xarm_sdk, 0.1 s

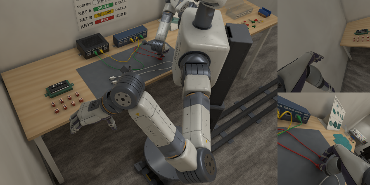R 183 -430 32, -4 -14 -99, -31 -94 14, 7, tips 16 37 124, 24 60 125, 7 60 125, -10 40 66, -21 39 60. L 396 485 478, 0 0 -100, -100 0 0, 96, tips 15 12 123, 21 -106 124, 4 -106 125, -13 -107 122, -28 -104 102. Base. Camera 244 875 1097, 4 -66 -75, -99 -10 4
right.set_servo_cartesian([183.3, -429.7, 31.8, 171.8, -0.1, -18.4])
right.set_gripper_position(65)
right.move_thumb(15.9, 37.2, 123.8)
right.move_index(23.8, 59.6, 125.4)
right.move_middle(6.5, 59.5, 125.1)
right.move_ring(-9.8, 39.8, 66.0)
right.move_little(-21.5, 39.0, 59.5)
left.set_servo_cartesian([396.0, 484.8, 477.7, -180.0, -0.1, -90.0])
left.set_gripper_position(850)
left.move_thumb(15.0, 12.0, 123.1)
left.move_index(21.1, -105.7, 124.2)
left.move_middle(4.0, -106.2, 125.3)
left.move_ring(-12.6, -106.9, 121.5)
left.move_little(-28.1, -104.4, 102.2)
base.move(0.0, 0.0, 0.0)

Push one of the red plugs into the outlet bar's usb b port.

right.set_servo_cartesian([185.1, -423.4, 23.1, 180.6, -0.1, -18.5])
right.set_gripper_position(102)
right.move_thumb(14.8, 32.7, 124.3)
right.move_ring(-9.8, 39.8, 65.8)
right.move_little(-21.3, 39.1, 59.6)
left.set_servo_cartesian([396.5, 482.9, 478.3, -180.0, 0.0, -90.0])
base.move(0.1, 0.1, 0.0)
